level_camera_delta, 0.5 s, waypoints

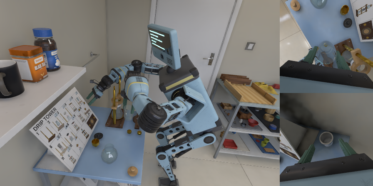R -346 651 1011, -64 71 -30, -42 0 91, 79. L -30 542 772, -8 99 -10, -73 0 68, 58. Base. Camera 754, 4 48 88, 100 -7 0

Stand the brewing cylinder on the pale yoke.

R500500500500500500500 L442439641501513500485 B500500500
